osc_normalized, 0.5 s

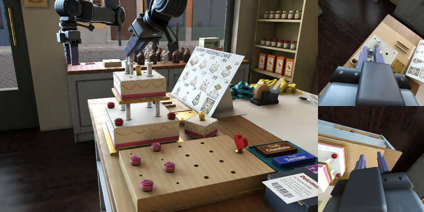R 250 -290 1007, 0 0 -100, -53 -85 0, 37. L 402 35 1081, -33 -67 -66, -89 45 0, 23. Base. Camera 1190 357 1182, -91 -27 -32, -29 96 0

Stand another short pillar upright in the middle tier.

[0.000, 0.000, 0.000, 0.000, 0.000, 0.000, 0.22, 0.007, 0.004, -0.076, 0.000, 0.000, 0.000, 0.97, 0.000, 0.000, 0.000]
